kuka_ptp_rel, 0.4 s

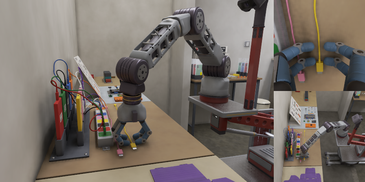R joints -35 56 67 -6 61 -141, 886 380 -1, 0 -11 -99, -100 1 0, 18, tips 19 -17 131, 18 17 131, -18 17 130, -18 -16 130. Torso joints 336. Base. Camera 1008 977 310, -23 -95 -21, -97 23 0

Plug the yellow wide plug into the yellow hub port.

PTP_REL {A1 0.07, A2 -0.04, A3 0.12, A4 -0.01, A5 -0.08, A6 -0.06}
GRIP(4.1)
SET_thumb({thumb_x 0.0, thumb_y 5.4, thumb_z 0.0})
SET_index({index_x 0.0, index_y -6.5, index_z 0.0})
SET_middle({middle_x 0.0, middle_y -6.4, middle_z -0.3})
SET_ring({ring_x 0.0, ring_y 7.2, ring_z -0.1})
